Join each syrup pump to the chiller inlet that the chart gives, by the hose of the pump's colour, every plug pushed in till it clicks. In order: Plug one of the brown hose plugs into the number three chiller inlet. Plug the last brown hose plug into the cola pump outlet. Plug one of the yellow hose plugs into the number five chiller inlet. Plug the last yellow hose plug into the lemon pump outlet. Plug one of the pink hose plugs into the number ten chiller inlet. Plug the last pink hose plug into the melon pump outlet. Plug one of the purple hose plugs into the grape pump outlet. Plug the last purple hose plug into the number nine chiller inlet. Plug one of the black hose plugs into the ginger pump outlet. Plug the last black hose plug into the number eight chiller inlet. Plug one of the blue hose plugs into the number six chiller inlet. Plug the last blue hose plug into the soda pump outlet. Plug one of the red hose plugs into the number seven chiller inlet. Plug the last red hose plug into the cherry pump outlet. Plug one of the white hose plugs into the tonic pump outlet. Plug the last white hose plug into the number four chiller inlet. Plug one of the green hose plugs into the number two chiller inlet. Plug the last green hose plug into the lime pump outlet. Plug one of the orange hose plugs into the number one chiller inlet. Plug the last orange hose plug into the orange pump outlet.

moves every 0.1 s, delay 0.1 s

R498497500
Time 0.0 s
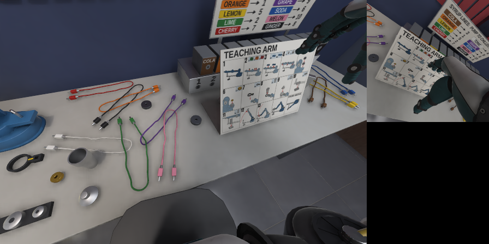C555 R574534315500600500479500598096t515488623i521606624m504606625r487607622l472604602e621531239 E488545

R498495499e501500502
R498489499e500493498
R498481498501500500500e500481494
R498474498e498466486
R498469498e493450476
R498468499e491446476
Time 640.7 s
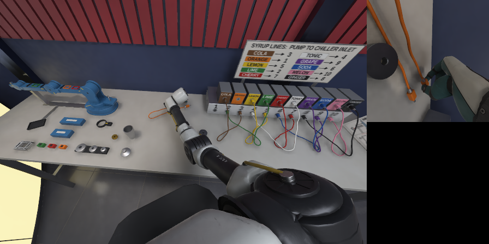C550 R502642420551577539440499580001t515536624i516559625m507544564r490541557l478541551e513610307 E475548

R493447503502501506500
R492447503502499506500r500502499l500501500
R490448503503498507500
R489448503504497507500
R488449502504496508500
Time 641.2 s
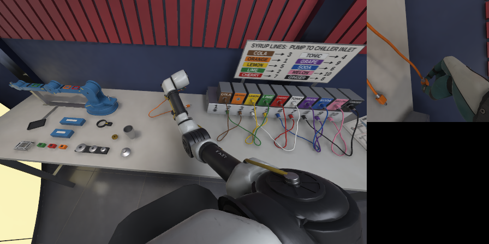C550 R498617423543580542440490580002t515536624i516559625m507545563r490543556l478542551e511605311 E475548

R487448502505495508500
R487449501505495508500
R486449500506494508500
R486449500506493508500
R487449500507493508500
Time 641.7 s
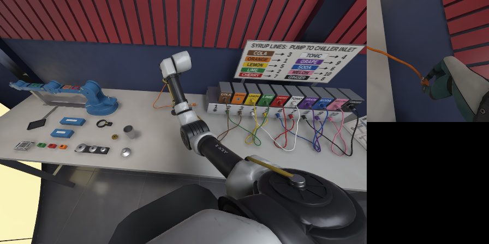C550 R491592424527580553436475572002t515536624i516559625m507545563r490543556l478542551e509598316 E475548

R487450498507492507500
R487450497508492507500
R487449496508492507500
R488450496508492507500
R488448495509491507500
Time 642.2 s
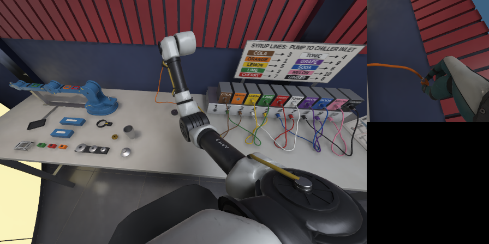C550 R484567425510575565431458559002t514536624i516559625m507545563r490543556l478542551e508591320 E475548

R489450494509491507500
R489450493510491507500
R490450492510491506500
R491450490511492506500
R492450489511492506500t507533484
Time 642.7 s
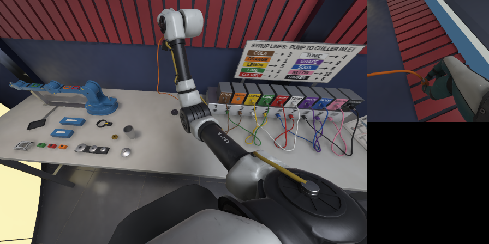C550 R478542423491564577429442540002t514536624i516559625m507545563r490543556l478542551e509583324 E475548

R492450488511492506500
R494450488511492506500
R496450486511493506500
R498450485512494506500
R498451483512494506500
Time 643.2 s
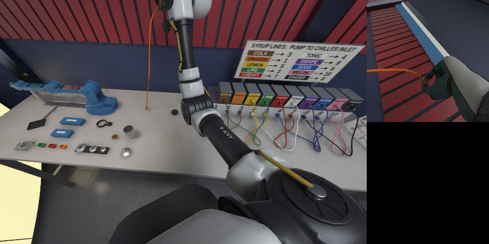C550 R475517417475546585432429519002t515536624i516559625m507545563r490543556l478542551e510576327 E475548

R499453481512494506500
R501454477512494505500
R502455473512494504500
R502458469512494503500
R501461465512493503500
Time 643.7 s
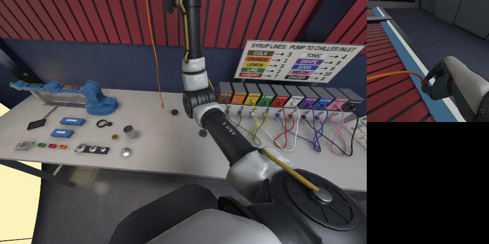C550 R475494407463525590437422496002t515536624i516559625m507545563r490543556l478542551e511569329 E475548

R500466461512493502500
R500469459512493501500
R500472456512493500500
R500474455511492499500
R500476453512492499500
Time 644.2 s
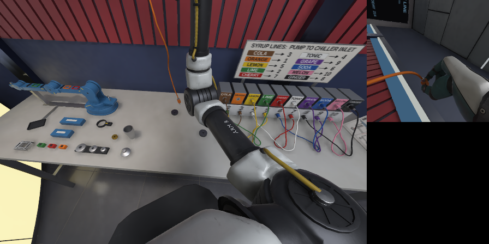C550 R475478388453506588440424473002t515536624i516559625m507545563r490543556l478542551e512567330 E475548

R500478453512493499500
R500480452512494499500
R499482453512494498500
R499485457511494498500
R500488465509495499500
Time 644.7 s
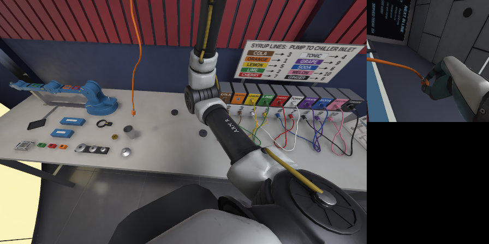C550 R475469367444491582443432454002t515536624i516559625m507545563r490543556l478542551e512565330 E475548

R500492479505497500500
hold
hold
hold
hold
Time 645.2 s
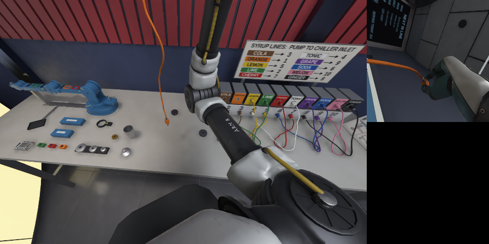C550 R475466358440485579444437446002t515536624i516559625m507545563r490543556l478542551e512564331 E475548

hold
R499498496
hold
hold
hold
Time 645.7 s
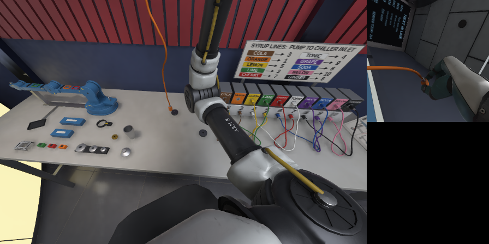C550 R475466358440485579444437446002t515536624i516559625m507545563r490543556l478542551e512564330 E475548

hold
hold
B498500500
B488501500
B472503500
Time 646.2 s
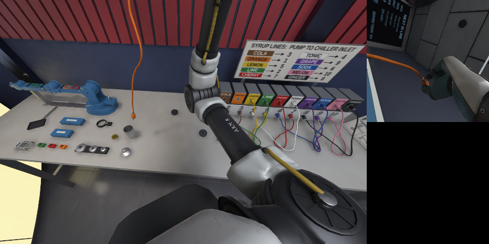C550 R475466358440485579444437446002t515536624i516559625m507545563r490543556l478542551e512564330 E475548

B458504500
B453504500
R502496491501500500500 B457503500
R498500503 B470502500
hold
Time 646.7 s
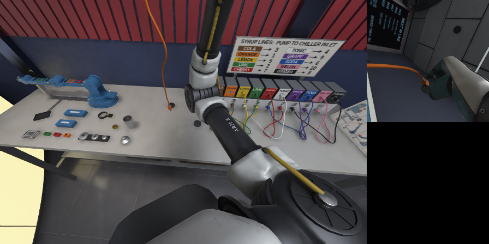C550 R475464357440484579445438445002t515535624i516559625m507545563r490543556l478542551e511564335 E475548

hold
hold
hold
hold
hold
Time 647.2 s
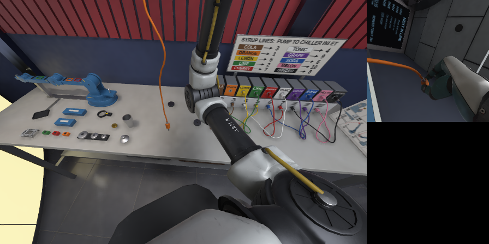C550 R475466358440485579444437446002t515535624i516559625m507545563r490543556l478542551e513564329 E475548

hold
hold
hold
hold
hold
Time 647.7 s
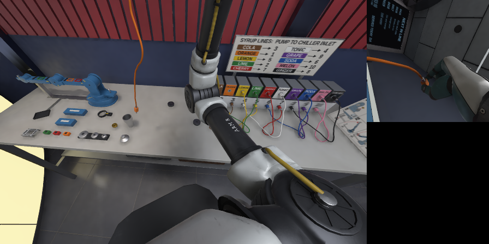C550 R475466358440485579444437446002t515535624i516559625m507545563r490543556l478542551e512564330 E475548

hold
hold
hold
hold
hold
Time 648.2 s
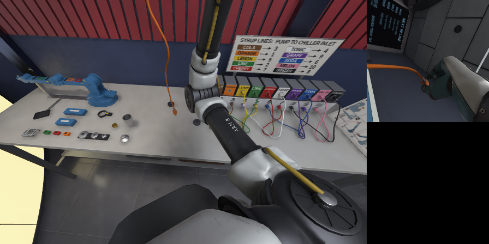C550 R475465358440485579444437446002t515535624i516559625m507545563r490543556l478542551e512564331 E475548

hold
hold
hold
hold
hold
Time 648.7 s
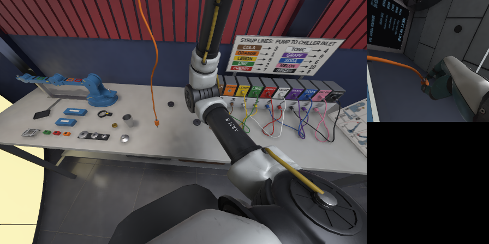C550 R475466358440485579444437446002t515535624i516559625m507545563r490543556l478542551e512564331 E475548

hold
hold
hold
hold
hold
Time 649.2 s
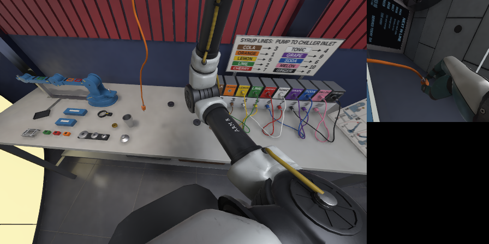C550 R475466358440485579444437446002t515535624i516559625m507545563r490543556l478542551e512564331 E475548

hold
hold
hold
hold
hold
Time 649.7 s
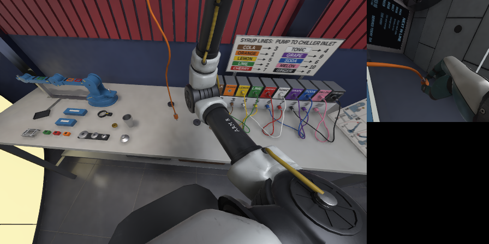C550 R475466358440485579444437446002t515535624i516559625m507545563r490543556l478542551e512564331 E475548

hold
hold
hold
hold
hold
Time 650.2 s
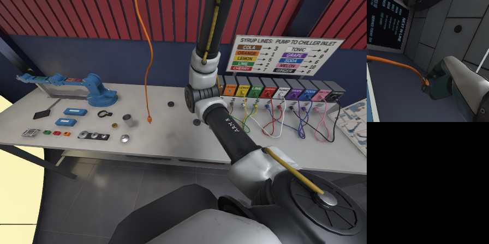C550 R475466358440485579444437446002t515535624i516559625m507545563r490543556l478542551e512564331 E475548

hold
hold
hold
hold
hold
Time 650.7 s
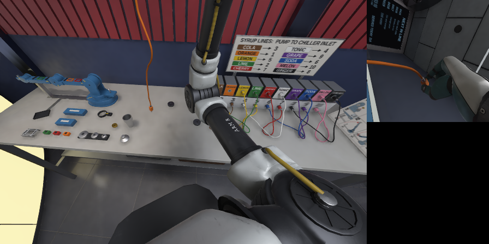C550 R475466358440485579444437446002t515535624i516559625m507545563r490543556l478542551e512564331 E475548

hold
hold
hold
hold
hold
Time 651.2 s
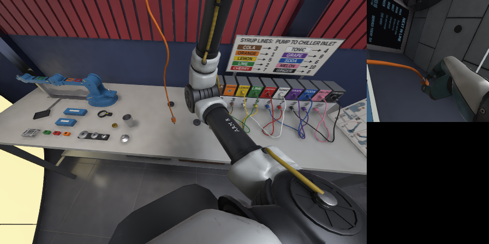C550 R475466358440485579444437446002t515535624i516559625m507545563r490543556l478542551e512564331 E475548

hold
R495507501499499498500
R490517505497498496500
R484529509495498493500
R481536511493497492500
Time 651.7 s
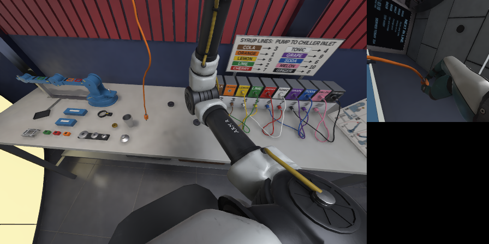C550 R472470359438489578443438446002t515535624i516559625m507545563r490543556l478542551e513566330 E475548

R480540512493496491500
R481541512493496492500
R483541512493497492500
R485541511493497491500
R490537509494498491500
